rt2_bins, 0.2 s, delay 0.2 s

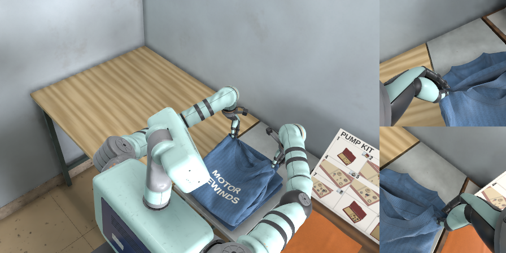R 603 -17 147, -46 18 -87, 87 -12 -48, 1, tips 10 35 103, 14 47 104, 4 49 104. L 602 192 147, -40 -35 -84, -83 -25 50, 0, tips 12 -39 102, 20 -45 105, 3 -48 103. Base. Camera -264 -387 1174, 52 50 -69, 73 -69 5

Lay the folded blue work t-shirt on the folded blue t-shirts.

0 129 128 125 127 127 128 255 128 128 128 128 128 128 128 128 128 129 128 125 129 128 128 255 128 128 128 128 128 128 128 128 128 128 128 128
